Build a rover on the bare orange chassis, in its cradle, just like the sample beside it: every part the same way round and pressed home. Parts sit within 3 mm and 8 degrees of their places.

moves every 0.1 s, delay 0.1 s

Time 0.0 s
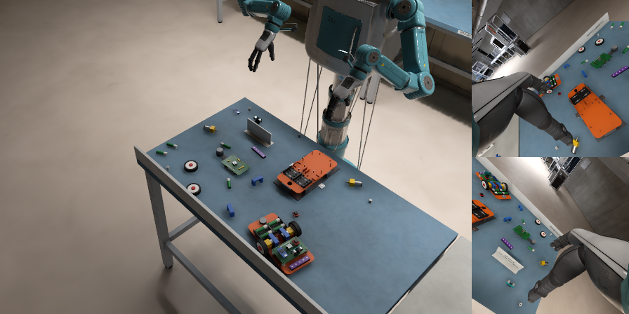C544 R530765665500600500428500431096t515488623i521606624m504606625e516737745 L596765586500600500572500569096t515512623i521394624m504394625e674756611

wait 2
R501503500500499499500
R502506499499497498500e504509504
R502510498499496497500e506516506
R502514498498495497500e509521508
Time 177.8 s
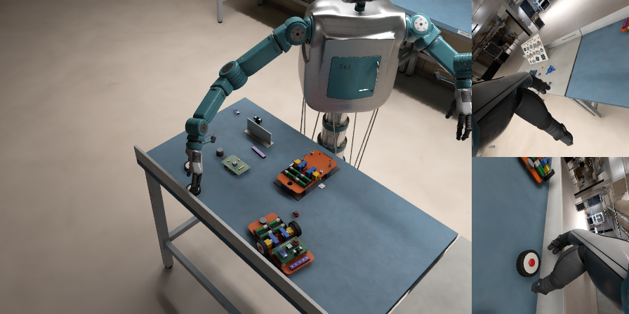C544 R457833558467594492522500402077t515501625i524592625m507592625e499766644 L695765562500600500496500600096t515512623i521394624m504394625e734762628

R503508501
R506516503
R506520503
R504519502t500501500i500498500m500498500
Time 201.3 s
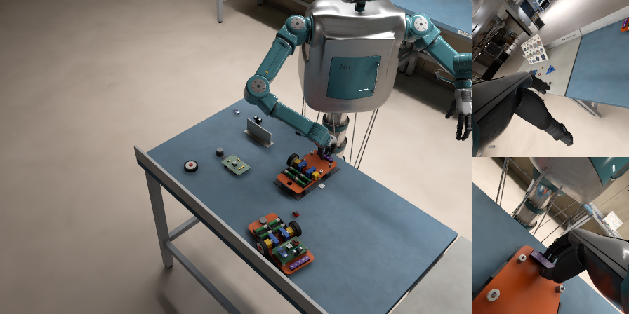C544 R595835598501600501574499568021t515529624i524565625m507565625e521758607 L695766562500600500496500600096t515512623i521394624m504394625e734762628

R500494500
R500489500
R500492500
R500497500
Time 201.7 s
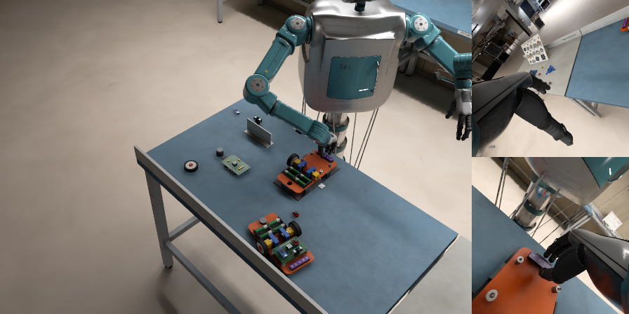C544 R595832598501600501574499568023t515528624i524566625m507565625e520757607 L695765562500600500496500600096t515512623i521394624m504394625e734762628

hold
Rt500504500i500496500m500495500
hold
Rt500504500i500496500m500495500
Rt500504500i500495500m500494500
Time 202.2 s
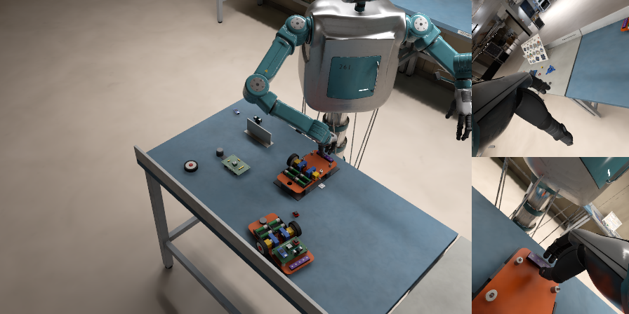C544 R595831598501600501574499568017t515530624i524563625m507562625e520757607 L695766562500600500496500600096t515512623i521394624m504394625e734762628

hold
Rt500503500i500495500
Rt500503500
Rt500502500i500499500
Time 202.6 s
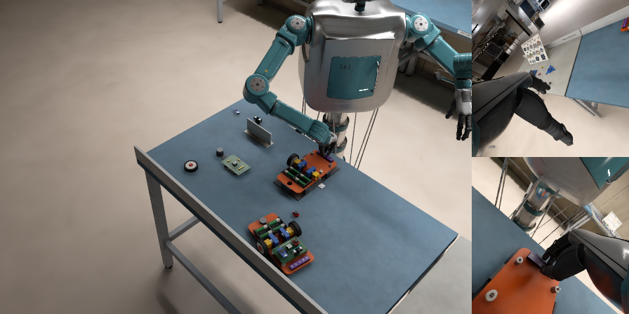C544 R595831598501600501574499568008t516534624i524558625m507557626e520757607 L695766562500600500496500600096t515512623i521394624m504394625e734762628

Rt500504499i499498499m500497499
Rt499501500i500499500m499500500
R500502500t500503499i500498500m500498499
R499506499t501508497i499496499m499496498
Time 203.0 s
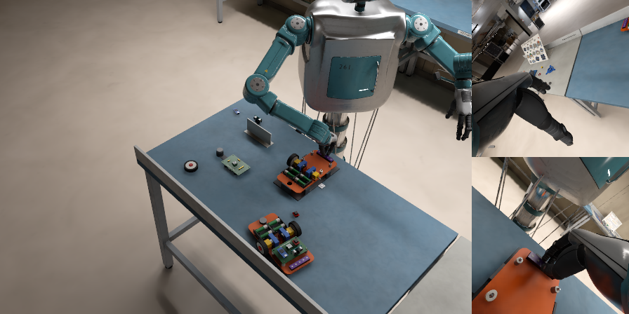C544 R595831598501600501574499568003t515537624i524555625m506555625e520757607 L695765562500600500496500600096t515512623i521394624m504394625e734762628

R499509499t500500501i500501500m500501500
R498510499t500501500i500499500m500499500
R498511498t500504499i499497499m500498499
Rt500505498
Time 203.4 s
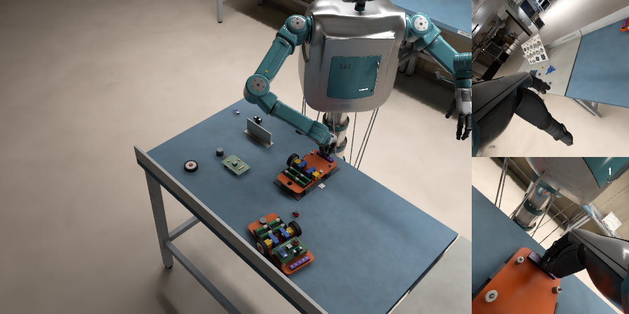C544 R595833598502600501574498568000t516542623i524554625m506553624e521758607 L695765563500600500496500600096t515512623i521394624m504394625e734762628

Rt500504498
Rt500503499i500498499m500499500
Rt500502500m500501500
Rm500499500
R497512498t500503499
hold
Rt499501500i499498500m500500499
Rt499500500
Rt499501500
R497513498
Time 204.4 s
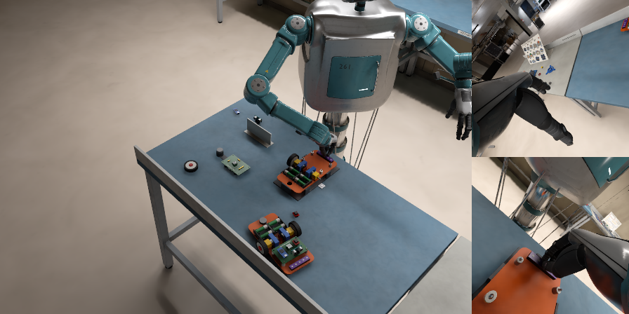C544 R595833598502600502574498568000t516543622i523553624m506553623e521758607 L695765563500600500496500600096t515512623i521394624m504394625e734762628

R497509498t500502499m500499500
R497502498
R497496498
R498493499t499494502i500502501m500503502
R500491500
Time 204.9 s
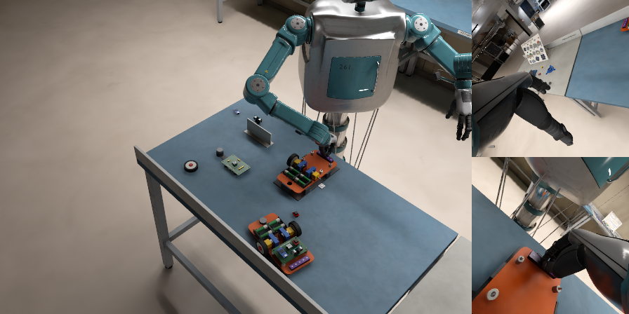C544 R594832598501600501574498568000t516543622i523554625m506552623e520757607 L695766562500600500496500600096t515512623i521394624m504394625e734762628

R501492500
R501495500
R500498500m500501500
hold
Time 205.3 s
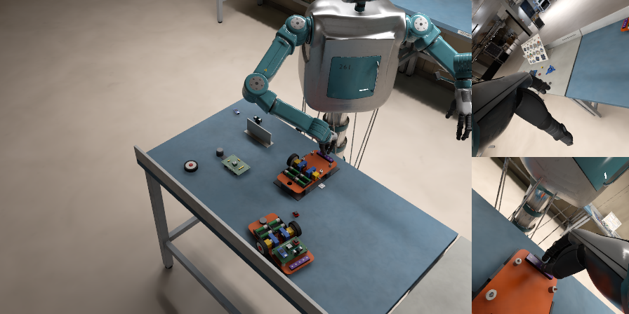C544 R595829598501600501574499568003t515538624i523556626m506555625e519756607 L695765562500600500496500600096t515512623i521394624m504394625e734762628

hold
hold
Re499504503
Re499514509
Re499522513
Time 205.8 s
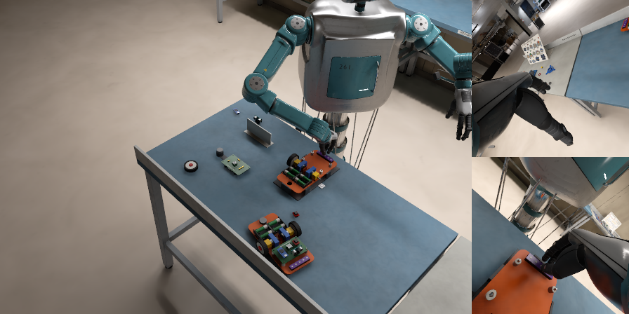C544 R595829598501600501574498568003t515538624i523556626m506556625e519756607 L695765562500600500496500600096t515512623i521394624m504394625e734762628

Re500525515
Re502525516
Re504525517
Re506525517
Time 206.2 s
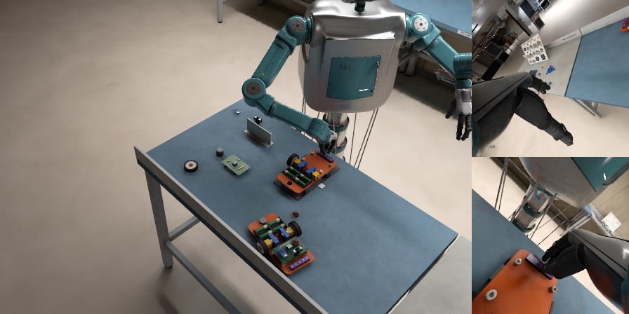C544 R595829598501600501574498568003t515538624i523556626m506556625e519766614 L695765562500600500496500600096t515512623i521394624m504394625e734762628

Re508524516
Re510524517
Re513524517
Re515524518
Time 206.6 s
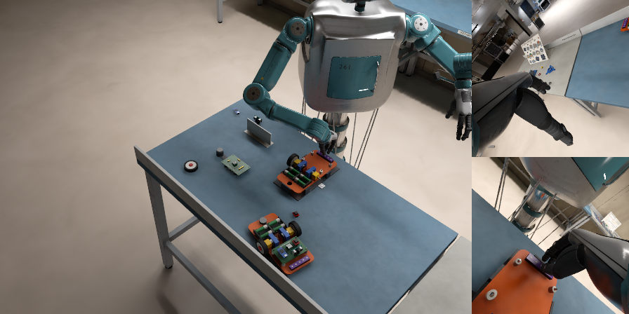C544 R595829598501600501574498568003t515538624i523556626m506556625e523777621 L695765562500600500496500600096t515512623i521394624m504394625e734762628

Re516522516
hold
hold
hold
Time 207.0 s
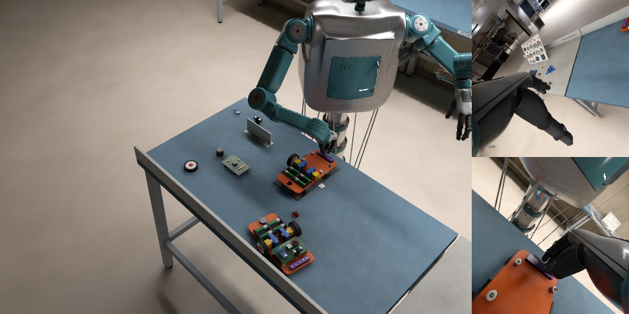C544 R595829598501600501574498568003t515538624i523556626m506556625e528785627 L695766562500600500496500600096t515512623i521394624m504394625e734762628

R498490500500502500500t500495500i500505500m500505500
R496480500500506500500t500489500i500510500m500510500
R491473499500511500500i500511500m500511500
R487472499500515500500m500507500
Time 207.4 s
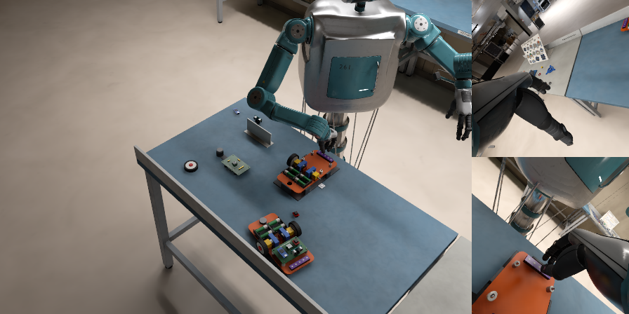C544 R594825598501600501576499565011t515534624i523560626m506560625e526784627 L695765562500600500496500600096t515512623i521394624m504394625e734762628

R484475498500518500500e481494513
R485480498500519500500
R486487499500517500500
R489492499500513500500
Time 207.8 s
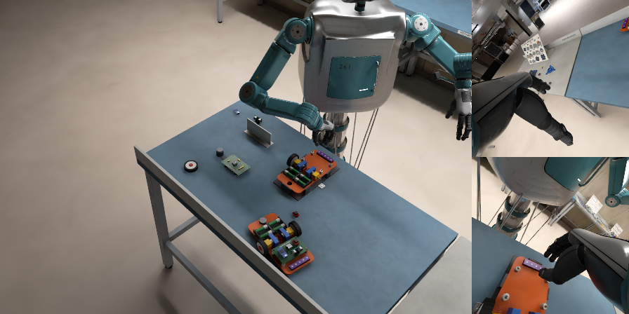C544 R588814597501600500590499544025t515527624i523568626m506567625e518781632 L695765562500600500496500600096t515512623i521394624m504394625e734762628

R493496499500508500500
hold
hold
hold
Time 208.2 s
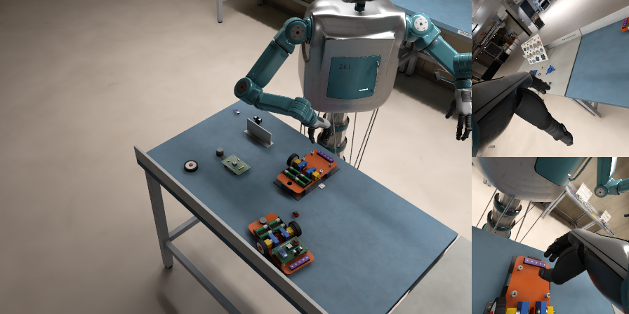C544 R584812597501600500595499531026t515527624i523568626m506567625e514780635 L695766562500600500496500600096t515512623i521394624m504394625e734762628

R501500501
R503499501501500498500
R506498501501501494500
R510496501501502491500
R513492502502504487500e497502507
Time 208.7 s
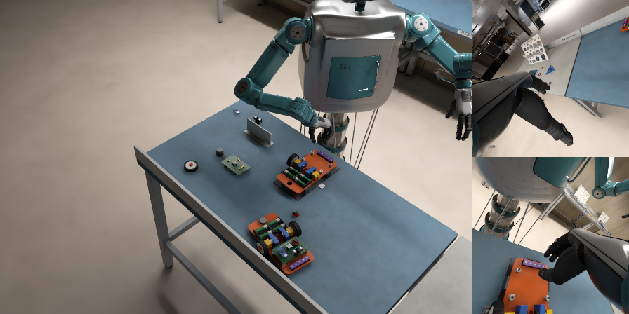C544 R586811597505600501595495531026t515527624i523568626m506567625e514780636 L695766562500600500496500600096t515512623i521394624m504394625e734762628

R516488501503506483500e495501509
R518484499503508480500e496502512
R518480496504510477500e497503515
R516476493505513475500e496503518
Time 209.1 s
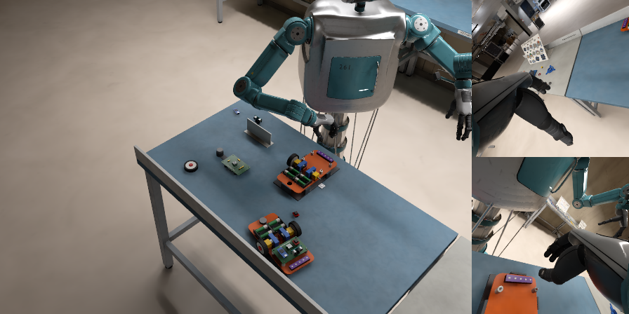C544 R594806597528596503593472522026t515527624i523568626m506567625e513781640 L695765562500600500496500600096t515512623i521394624m504394625e734762628

R512472487505517473500e495503520
R506468480506521472500e494503522
R498467473507525471500e494502523
R487468466508529472500e494501525
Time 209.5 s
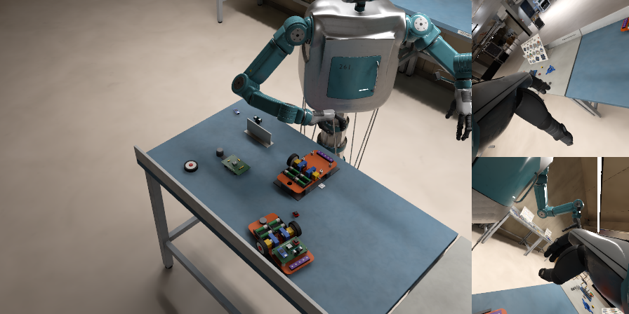C544 R600793592563578498578437498026t515527624i523568626m506567625e511782647 L695766562500600500496500600096t515512623i521394624m504394625e734762628

R474473459510533474500e494500526
R460481455512537476500e495498527
R446491454515539478500e495497528
R434502456517541482500e495496527
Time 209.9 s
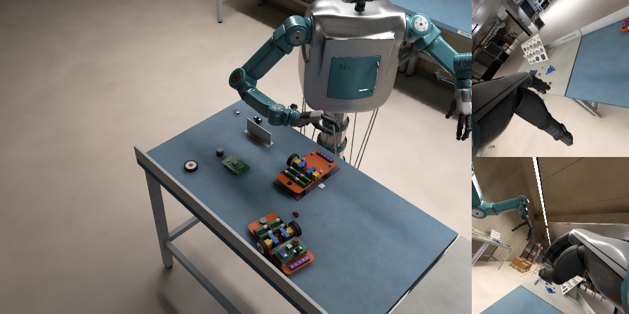C544 R590781574581551472538417458026t515527624i523568626m506567625e508782658 L695765562500600500496500600096t515512623i521394624m504394625e734762628

R426513461518542486500e496496526
R423518468518542491500
R424519476516540496500
R427516485514537501500e503501515
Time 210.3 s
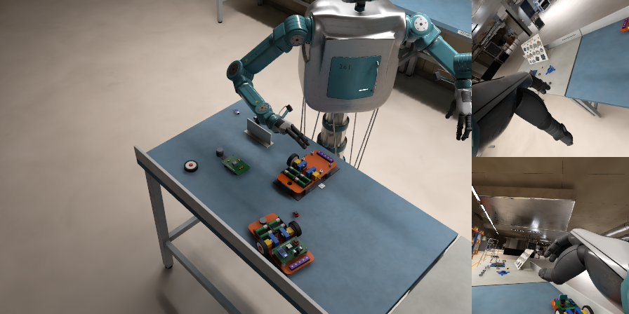C544 R559784556564547439486429431026t515527624i523568626m506567625e506779668 L695765562500600500496500600096t515512623i521394624m504394625e734762628

R431513494514534505500e505504512
R437512502516531507500e505504509
R443513511518527507500e506505507
R450516519520524507500e506505507
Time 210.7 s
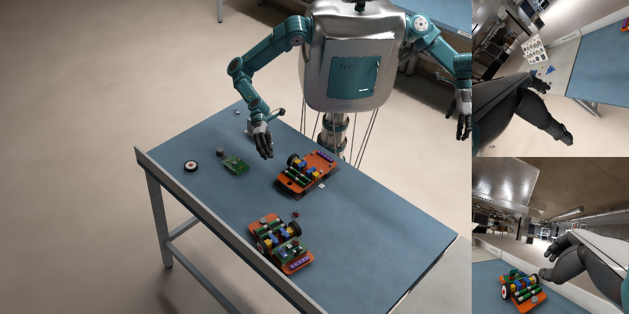C544 R528791552528563428453443432026t515527624i523568626m506567625e507779674 L695766562500600500496500600096t515512623i521394624m504394625e734762628

R457517526521520506500e506504507
R464517530522517504500e505503506
R471517534523514503500e505503506
R478516535522511502500e504503505
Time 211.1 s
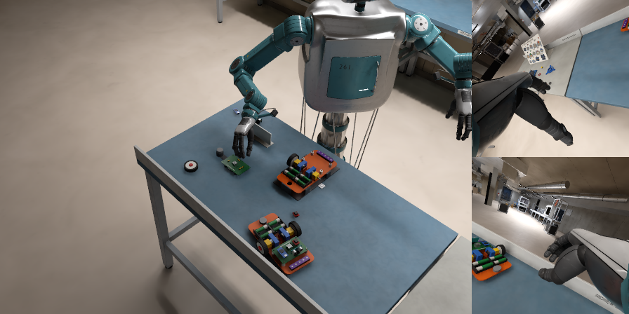C544 R508799563503584446437460434026t515527624i523568626m506567625e509781677 L695765562500600500496500600096t515512623i521394624m504394625e734762628

R483514535521508501500e503502505
R488512534520506500500e503502504
R492510532518505499500e503501503
R495507529516504499500e502501503
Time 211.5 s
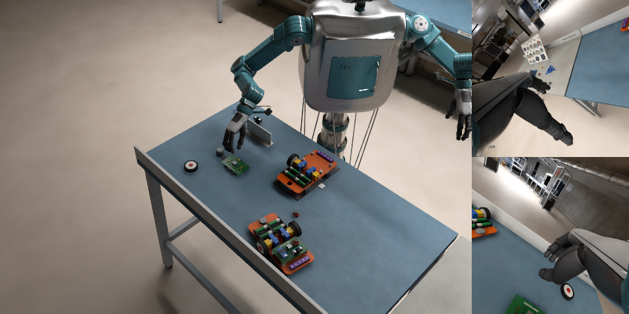C544 R500806580497597475429480433026t515527624i523568626m506567625e510782680 L695765562500600500496500600096t515512623i521394624m504394625e734762628

R497505524513502499500e501501502
R498504519510501499500e501501502
R499503514508501499500e501500501
R500501509505501499500
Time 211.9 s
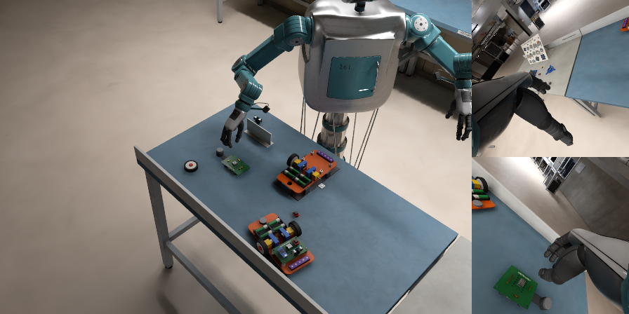C544 R499809591498600494426494433026t515527624i523568626m506567625e511782681 L695766562500600500496500600096t515512623i521394624m504394625e734762628

R500501504
R500501501501500500500
R500500500
hold
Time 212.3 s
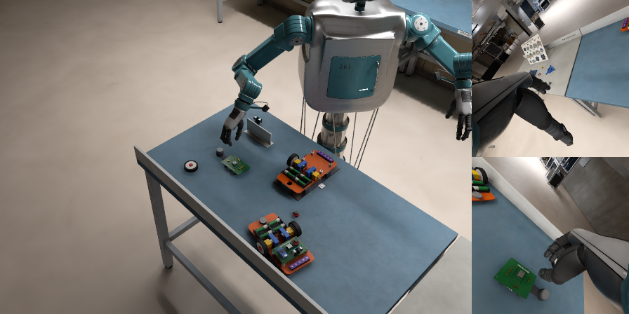C544 R499809594499600499425498434026t515527624i523568626m506567625e512782681 L695766562500600500496500600096t515512623i521394624m504394625e734762628

Rt500499500
R500504500t500497500i500502500m500503500
R500511500
R500522500
R500531500
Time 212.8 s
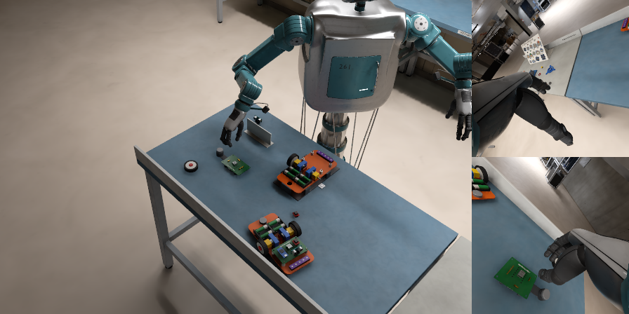C544 R499811594499600499425498433029t515525624i523569626m506569625e512782682 L695766562500600500496500600096t515512623i521394624m504394625e734762628

R500536500
R500534500
R500527500
R500519500
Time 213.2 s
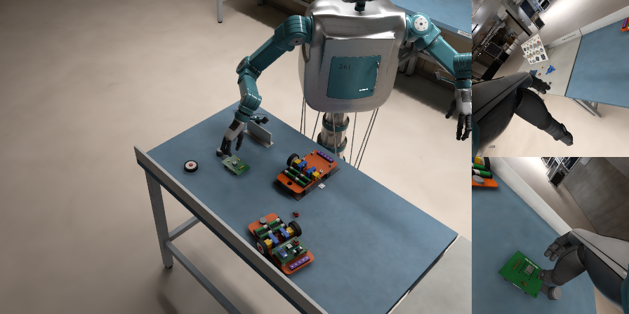C544 R499825594499600499425498434031t515524624i523570626m506570625e517785684 L695765562500600500496500600096t515512623i521394624m504394625e734762628

R500510500
R500504500
hold
hold
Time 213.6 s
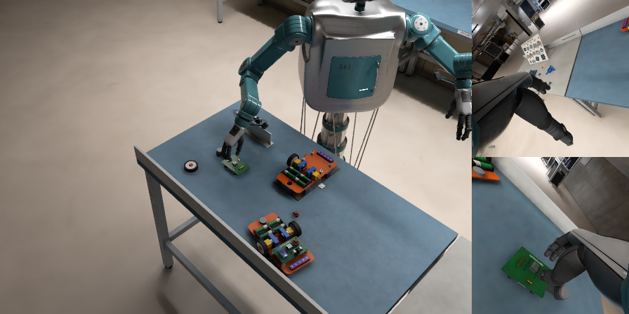C544 R498831594499600499425498433031t515524624i523570626m506570625e519787684 L695765562500600500496500600096t515512623i521394624m504394625e734762628

R501501500
R502506498500499500500
R504512497
R504516497500499500500
